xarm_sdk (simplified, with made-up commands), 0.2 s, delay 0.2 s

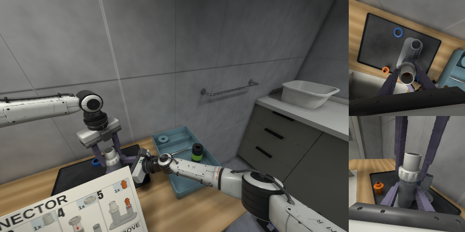R 515 270 75, 16 94 -31, 99 -17 0, 51. L 514 263 140, -1 0 -100, 81 -58 0, 60. Base. Camera 159 0 567, 85 0 -53, 0 -100 0
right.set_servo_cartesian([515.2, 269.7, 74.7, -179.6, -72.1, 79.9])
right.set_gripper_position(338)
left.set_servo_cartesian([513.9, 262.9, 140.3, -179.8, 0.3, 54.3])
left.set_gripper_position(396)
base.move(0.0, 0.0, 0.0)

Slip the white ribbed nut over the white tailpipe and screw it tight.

right.set_servo_cartesian([514.5, 269.8, 74.8, -179.7, -72.1, 80.0])
right.set_gripper_position(196)
left.set_servo_cartesian([515.0, 262.9, 139.4, -180.3, 0.4, 4.9])
left.set_gripper_position(356)
base.move(-0.1, 0.0, 0.0)
